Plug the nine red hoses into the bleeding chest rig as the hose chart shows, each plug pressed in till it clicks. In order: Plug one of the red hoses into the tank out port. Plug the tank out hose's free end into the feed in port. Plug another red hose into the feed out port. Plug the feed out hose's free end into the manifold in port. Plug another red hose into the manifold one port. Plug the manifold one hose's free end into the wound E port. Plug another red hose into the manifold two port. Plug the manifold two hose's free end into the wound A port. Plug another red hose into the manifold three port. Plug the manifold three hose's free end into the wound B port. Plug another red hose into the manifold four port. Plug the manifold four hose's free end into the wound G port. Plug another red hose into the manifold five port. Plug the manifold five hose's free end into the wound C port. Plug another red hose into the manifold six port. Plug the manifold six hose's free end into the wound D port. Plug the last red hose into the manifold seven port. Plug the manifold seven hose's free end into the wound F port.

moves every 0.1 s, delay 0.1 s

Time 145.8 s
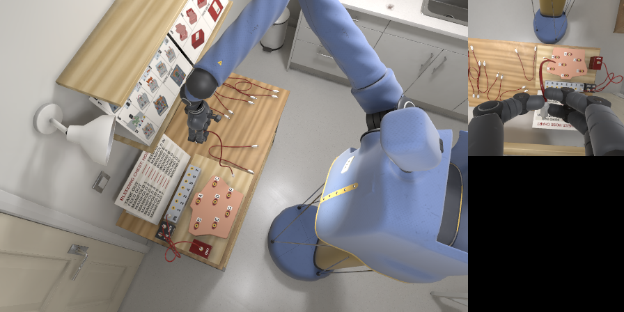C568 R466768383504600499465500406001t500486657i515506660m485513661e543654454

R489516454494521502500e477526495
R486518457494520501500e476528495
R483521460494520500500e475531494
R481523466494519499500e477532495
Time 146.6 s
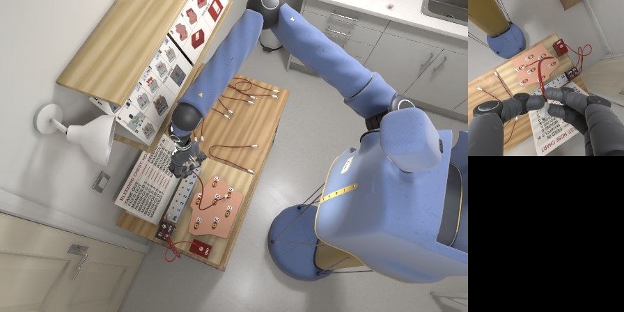C568 R450788349499598481416489447001t500486657i515506660m485513661e522679447

R476531482490521500500e489548510
R475530486487521501500e496551519
R475530490484520502500e502555526
R477530493483519503500e508558531
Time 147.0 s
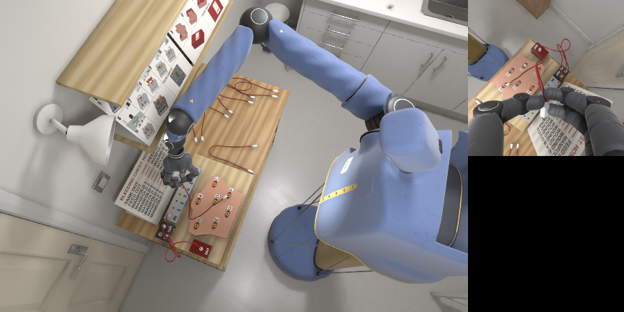C568 R441800341494595469404485474001t500486657i515506660m485513661e517698450

R480530494481519503500e513562533
R483530494480518503500e517567533
R484530496480517503500e520570531
R486532497480516503500e524573528
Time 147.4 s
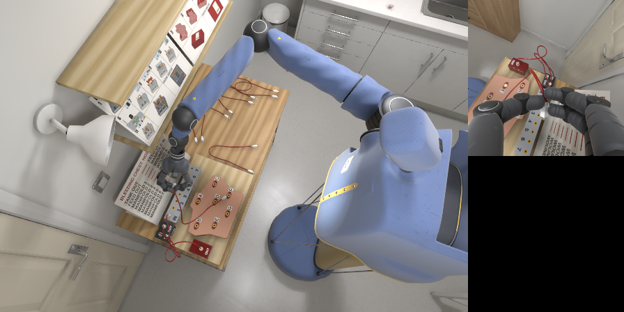C568 R430814337478582446402481510000t500486657i515506660m485513661e521723462

R488534497479516503500e528573526
R489534498478515503500e531573522
R491535499477513503500e533576516
R493537500477512504500e535577511
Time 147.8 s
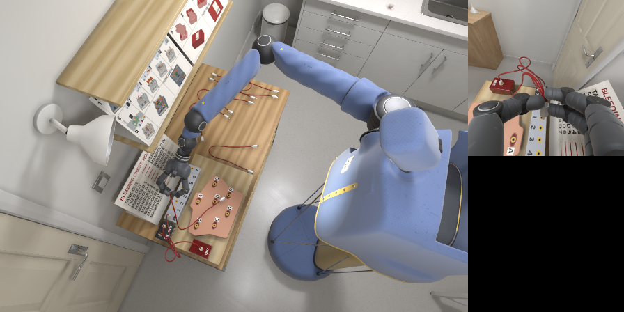C568 R424828336463562431408487537001t500486657i515506660m485513661e530752471

R493538501478511505500
R493540500479510506500
R493543499480508507500e531572488
R493548499482507507500e526567480
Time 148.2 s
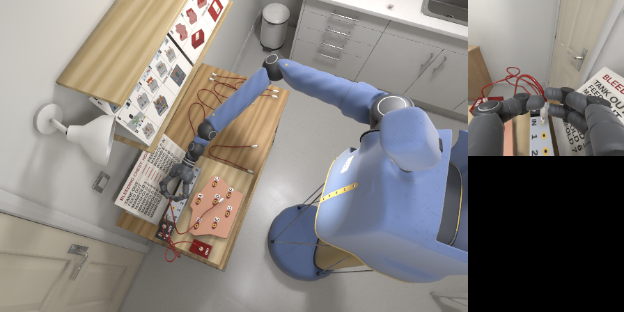C568 R420844335450536421415496553001t500486657i515506660m485513661e543783472

R492553499485505507500e520562473
R493554497489504506500e513553469
R494550496493503505500e507540470
R496541495e502528474
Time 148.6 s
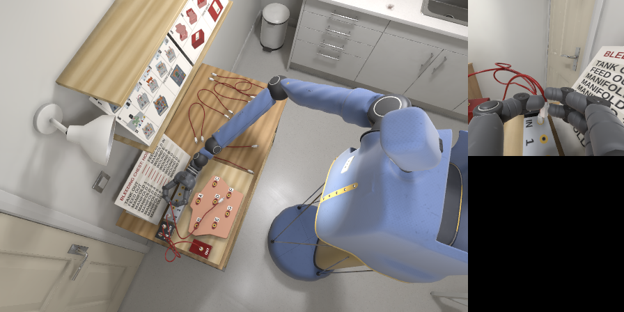C568 R416863335444517419418501557001t500486657i515506660m485513661e551807462

R498530496e500518481
R499518498e500511488
R500510498500501500500e499506493
R501504498
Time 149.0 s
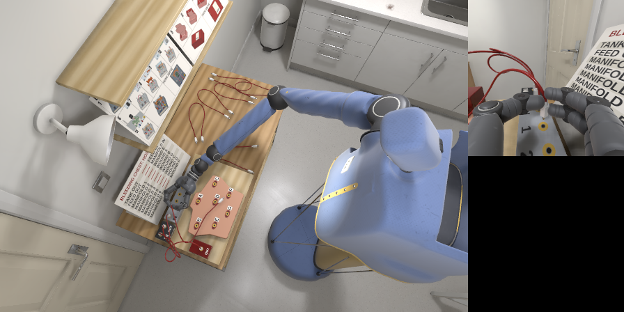C568 R415876333442513419419501558001t500486657i515506660m485513661e552816454

hold
hold
R500499499
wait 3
R500500500
hold
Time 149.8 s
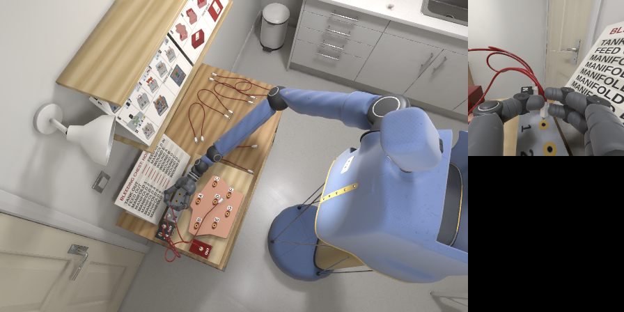C568 R415878333442513420419501559001t500486657i515506660m485513661e551816453

R501499500
hold
hold
hold
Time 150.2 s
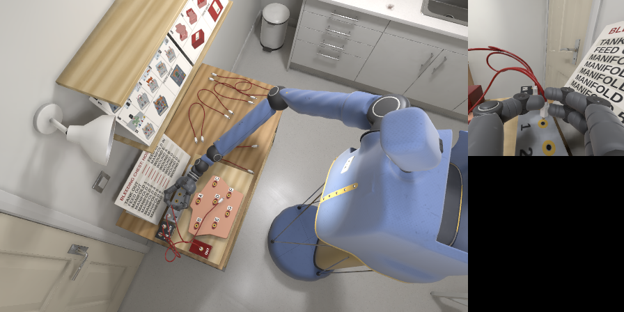C568 R415878334442513420419501559001t500486657i515506660m485513661e551816453

R501499500
R502499501
R503499502
R504500502
R503500502
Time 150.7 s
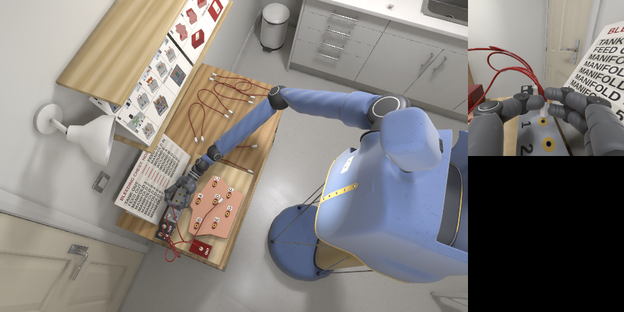C568 R415878334442513420419501559001t500486657i515506660m485513661e552816454

R503499501
R501500499
R500502498
R499502497
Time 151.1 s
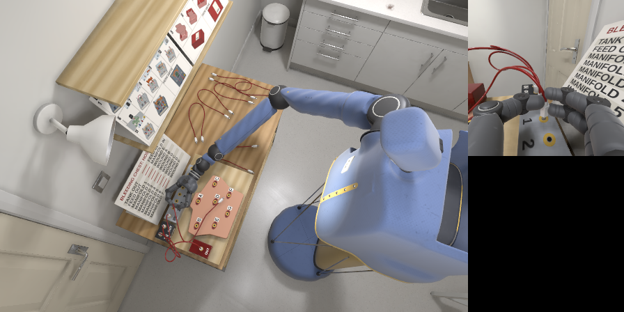C568 R416879335442513420419501559001t500486657i515506660m485513661e553817455

R498502497
R499502496
R499502496
R499502496
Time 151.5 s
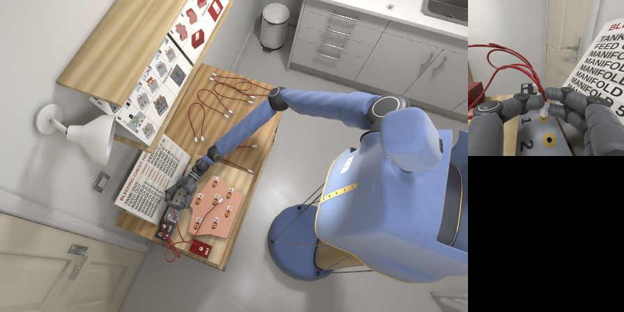C568 R415880334442513420419501559001t500486657i515506660m485513661e552818453

R499502497
R501499499
R501498499
hold
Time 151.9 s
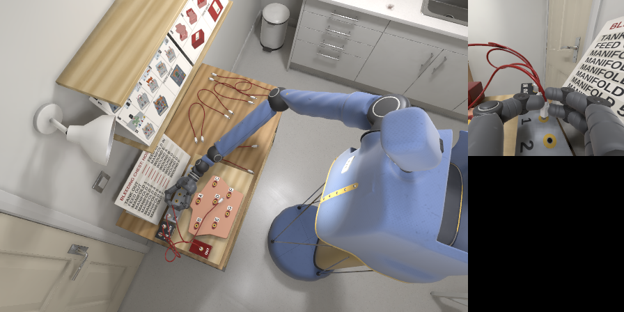C568 R415881334442514420419501559001t500486657i515506660m485513661e552818452

hold
hold
hold
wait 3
R501502498
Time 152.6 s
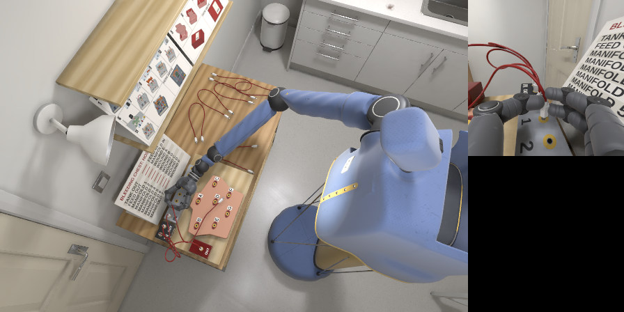C568 R415881334442514420419501559001t500486657i515506660m485513661e552818453

R501505498
R501507498
R501508498
R501508498499500500500
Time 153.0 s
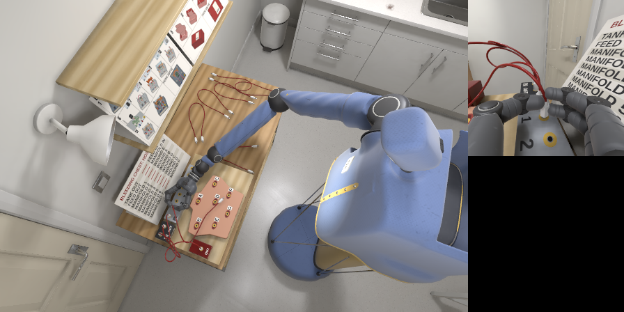C568 R415882334442513420419501559001t500486657i515506660m485513661e552818452

R501509499
R501509499
R501510498499500501500
R502511498
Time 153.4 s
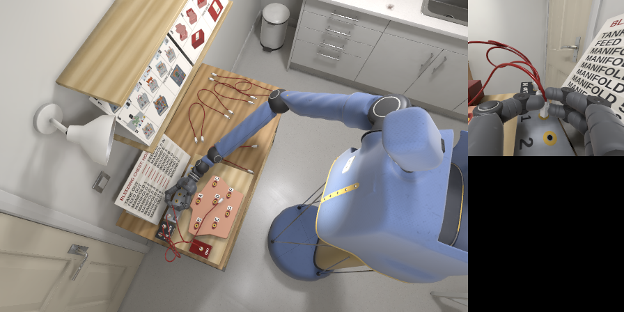C568 R415882334442513420419501559001t500486657i515507660m485513660e552819451

R502510499
R502509499499500500500
R502510499499500501500
R502511500499500501500
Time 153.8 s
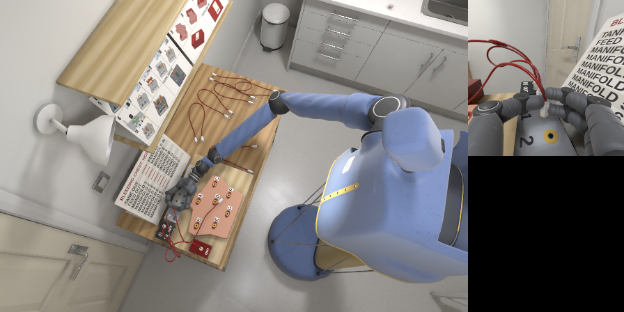C568 R415883334442511419419501559001t500486657i515506660m485513660e552820450

hold
hold
R501500499
R502500498t500503498i500501497m500496497
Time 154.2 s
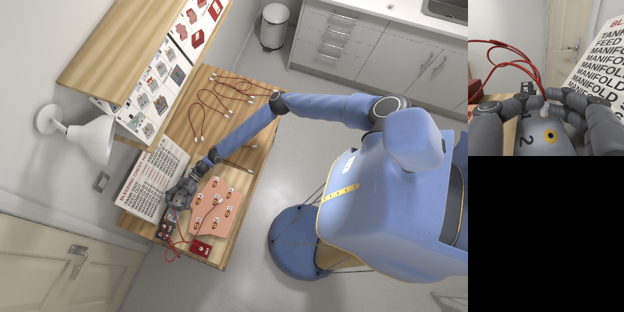C568 R415883334442511419419500559001t500486657i515506660m485513660e553821449

R502501498t500490501i500515499m500509499
Rt500482502i500523500m500517500
Rt500481502i500522500m500517500
R502498499t500489501i500513500
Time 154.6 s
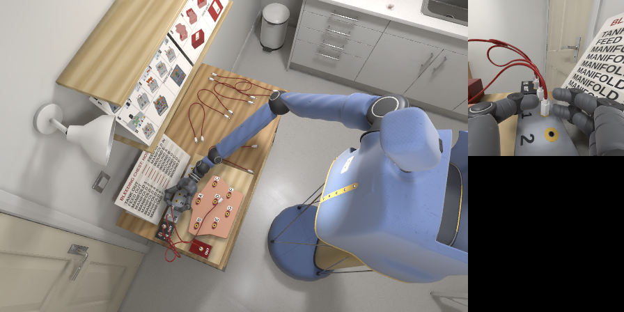C568 R415884334442511419419501559028t500473658i515523660m485524660e553821450

R503497502i500505500m500504500
R505494505500501500500t500500501
R507486508501504501500t500501500
R509477510503508503500e516497519
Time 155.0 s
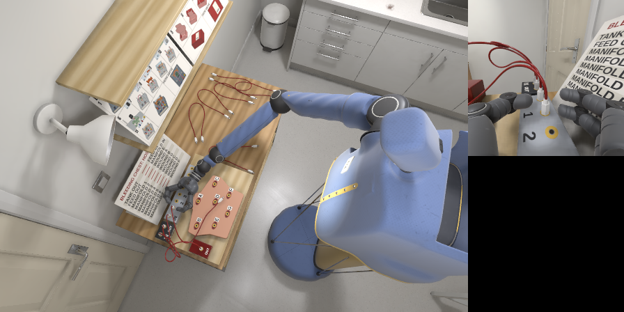C568 R417882335441510420420501560042t500467659i515532660m485531660e555821452

R509466506504514506500e522502518
R508459501504520507500e525510511
R511458498504523506500e525515504
R514458498504523505500e523517499
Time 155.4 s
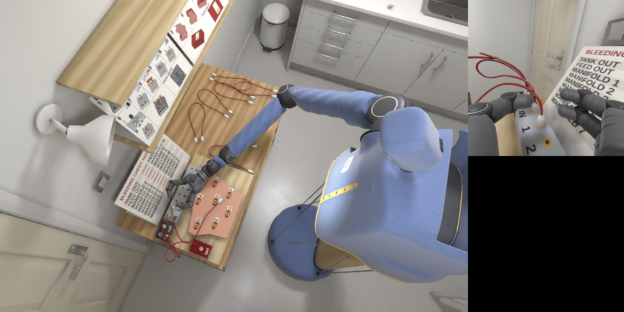C568 R419869339426510434433492574042t500467658i515532660m485531660e564822459

R519465498506523502500e519519493
R522473496508522499500e514520487
R526481495509521495500e510520482
R529489495510519491500e506520479
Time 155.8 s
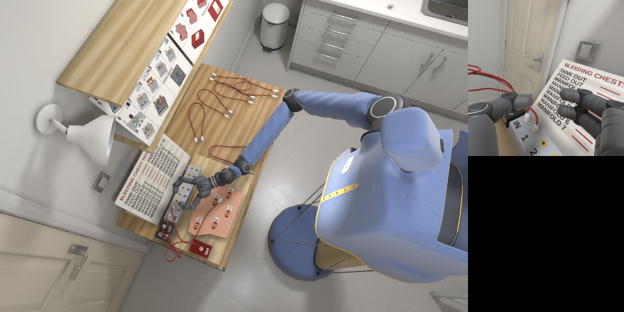C568 R427854339408513463461482590042t500467658i515532660m485531660e572828458

R532498496511517487500e501518477
R534505495511515483500e496516475
R535513495511512480500e492511477
R534518495510508477500e489507480
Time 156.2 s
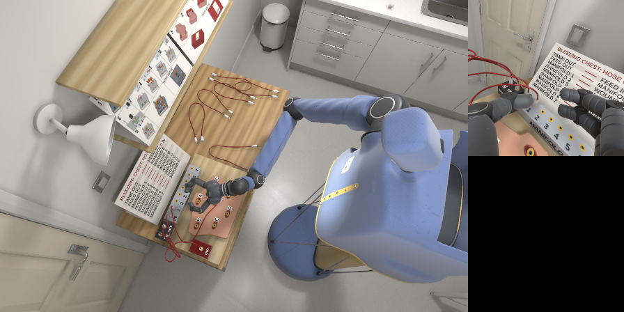C568 R442854339408538491480472594042t500467658i515532660m485531660e573835450

R532521497509505475500e500513480
R529521497508503475500e517527471
R524518499506501478500e534539460
R519515500505499482500
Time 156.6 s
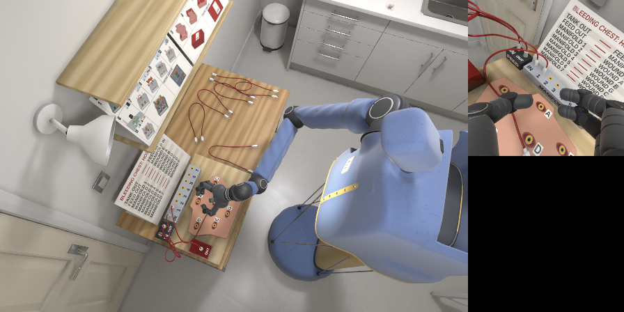C568 R456864339426567503475468591042t500467658i515532660m485531660e574841441

R517514501504498484500
R515516500502498483500
R512519501502496481500e529531427
R512520502502495480500e517521432
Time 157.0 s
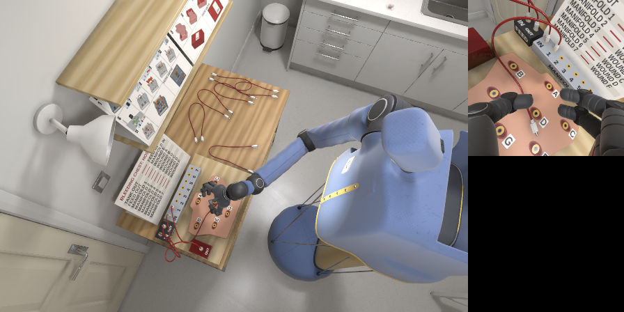C568 R464872340446584503463473589042t500467658i515532660m485531660e592859417

R515519503501493478500e509514436
R519519505500492477500e503508444
R520520503499494481500e502504459
R517519500499496486500
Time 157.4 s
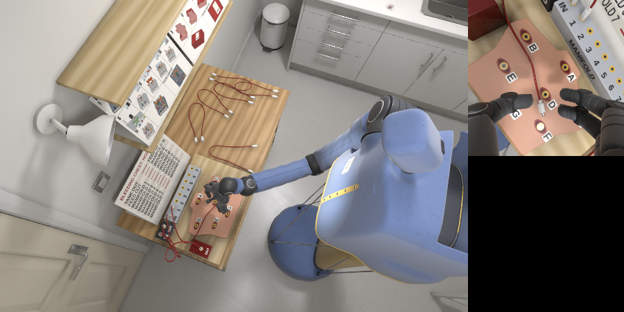C568 R471880342472596499448486584042t500467658i515532660m485531660e600867387

R510515499500498492500
R503508498
R500504499
hold
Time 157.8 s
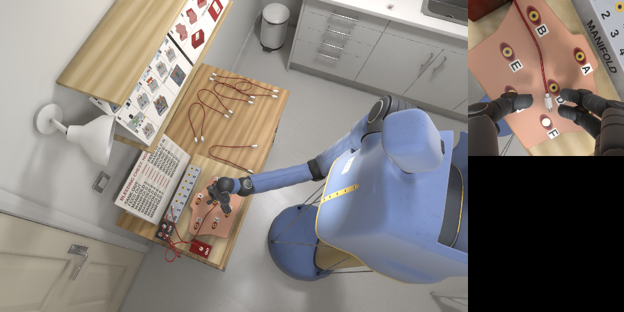C568 R476887343485599497443494582042t500467658i515532660m485531660e602868380

hold
Rt500501500m500499500
R500500498t500505500i500495500m500495500
R499501499500500501500
R498501500500499501500t500504500i500495500m500495500
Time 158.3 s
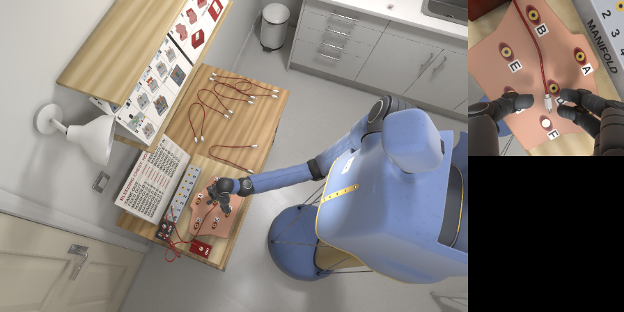C568 R475887343485599497443494582036t500470658i515529660m485529660e601868380

R499502500t500503500i500495500m500496500
R499502500
R499502500500500501500t500502500
R499503500t500500499m500498500
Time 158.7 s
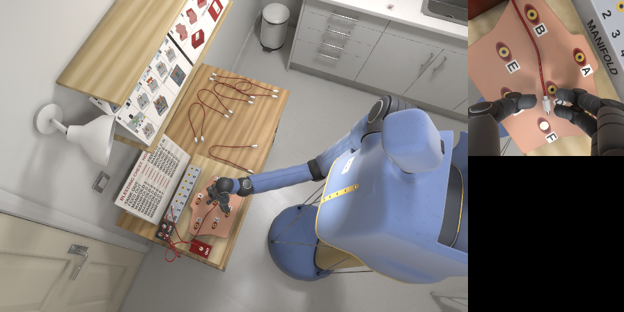C568 R474889343484599497443494582028t500474658i515524660m485524660e602868380

R500504499t500504498i500496499m500495499
R500504499t500501500i500499500m500499500
R500504499t500505499i500496499m500496499
R501505499t500499502i500502501m500502501
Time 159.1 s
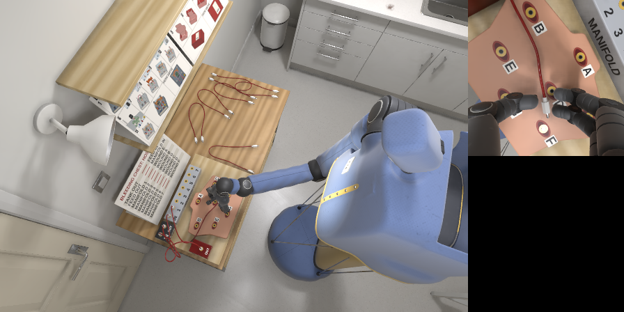C568 R474891344484599497443493582023t500476658i515522659m485521659e603868379

R501505498t500499501i500502501
R501504499
R500504499t500499500
R500504499m500501500
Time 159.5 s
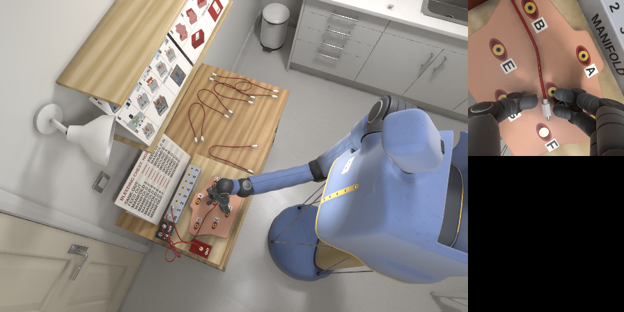C568 R474893343484599497443493582025t500476659i515523660m485523660e604868379

R500504499
R500504499
R501499499
hold
hold
